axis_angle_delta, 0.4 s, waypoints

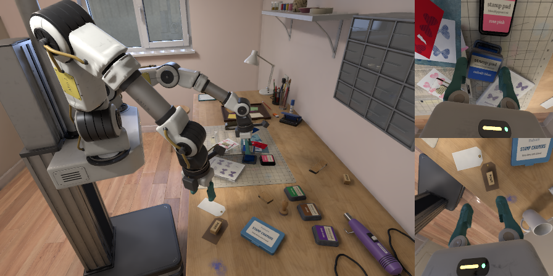R 303 -375 178, 13 12 -98, 67 -74 0, 42. L 597 -62 68, 15 -8 -99, -51 -86 0, 57. Camera 203 -833 627, 22 83 -51, 96 -29 -5

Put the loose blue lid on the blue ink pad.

right position: 0.0 0.0 0.0
left position: 0.2 -0.7 -1.1; rotation: -0.32 -0.58 -0.75 0.8; gripper: 4.6
